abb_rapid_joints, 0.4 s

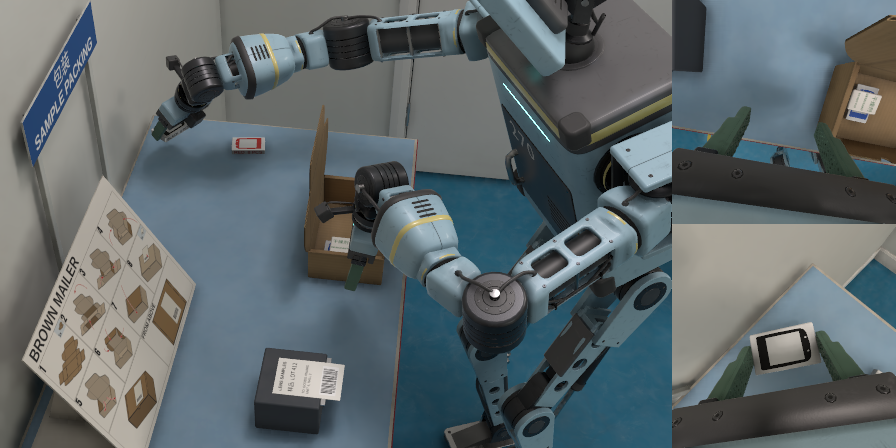R joints 86 38 -61 47 37 -74 70, 668 -540 92, 26 -47 -84, -87 -50 1, 73. L joints 96 20 -83 105 69 -89 56, 457 17 135, 16 -9 -98, -45 -89 0, 76. Torso joints 458. Base. Camera 949 1177 1435, -26 -68 -69, -94 34 3
T_ROB_R: MoveAbsJ [86.4,38.2,-61.3,46.5,36.9,-74.1,69.7], vmax, fine, tool0;
T_ROB_R: g_MoveTo 73.3;
T_ROB_L: MoveAbsJ [95.7,19.7,-83.1,104.5,68.8,-89.3,56.3], vmax, fine, tool0;
T_ROB_L: g_MoveTo 76.3;
Set_torso [457.8];
Set_base [0.0,0.0,0.0];

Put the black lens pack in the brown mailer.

T_ROB_R: MoveAbsJ [87.8,39.2,-60.6,48.8,37.0,-77.0,69.1], vmax, fine, tool0;
T_ROB_R: g_MoveTo 69.6;
T_ROB_L: MoveAbsJ [95.7,19.8,-83.1,104.6,68.8,-89.2,56.3], vmax, fine, tool0;
